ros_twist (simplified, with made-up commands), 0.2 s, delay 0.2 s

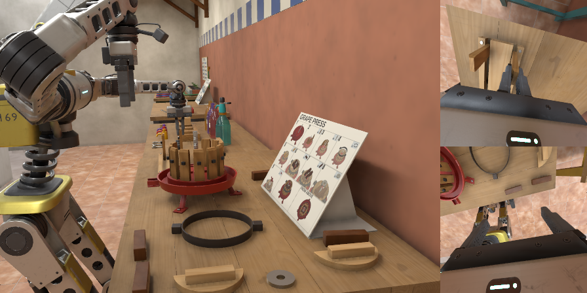R 260 -270 372, 0 0 -100, 0 -100 0, 110. L 396 589 134, 0 0 -100, 100 0 0, 11. Base. Camera 349 -1135 445, 13 97 -22, 99 -14 -3

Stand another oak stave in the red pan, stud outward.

right_twist: {linear: {x: 0.000, y: 0.000, z: 0.000}, angular: {x: 0.00, y: 0.00, z: 0.00}}
right_gripper: {position: 0.110}
left_twist: {linear: {x: -0.006, y: -0.199, z: 0.095}, angular: {x: 0.03, y: 0.01, z: -0.47}}
left_gripper: {position: 0.000}
cmd_vel: {linear: {x: 0.000, y: 0.000}, angular: {z: 0.00}}
